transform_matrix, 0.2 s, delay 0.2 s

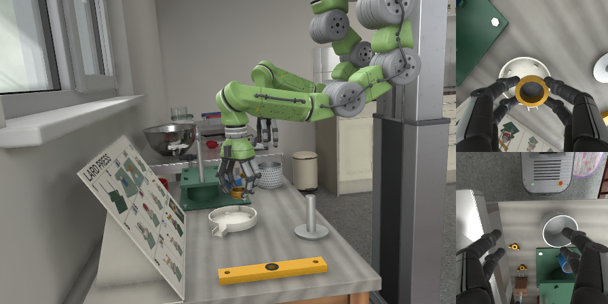R 353 -139 153, 0 0 -100, 0 100 0, 100, tips 18 -58 146, 18 58 147, -18 58 147, -18 -58 147. L 511 228 93, 1 0 -100, -70 71 0, 37, tips 19 26 146, 18 -27 146, -18 -27 146, -18 27 146. Base. Camera 610 1153 399, -8 -98 -21, -99 10 -7
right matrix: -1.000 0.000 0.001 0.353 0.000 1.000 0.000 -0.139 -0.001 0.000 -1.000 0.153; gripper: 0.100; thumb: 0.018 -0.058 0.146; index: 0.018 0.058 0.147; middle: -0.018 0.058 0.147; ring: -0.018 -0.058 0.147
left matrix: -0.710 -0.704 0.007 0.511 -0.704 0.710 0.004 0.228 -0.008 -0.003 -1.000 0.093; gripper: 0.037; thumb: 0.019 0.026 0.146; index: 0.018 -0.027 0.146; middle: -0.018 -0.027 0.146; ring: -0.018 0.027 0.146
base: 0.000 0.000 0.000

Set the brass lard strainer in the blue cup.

left matrix: -0.934 -0.357 0.005 0.498 -0.357 0.934 0.001 0.119 -0.005 -0.001 -1.000 0.111; gripper: 0.023; thumb: 0.018 0.010 0.141; index: 0.018 -0.004 0.138; middle: -0.018 -0.003 0.138; ring: -0.018 0.004 0.139
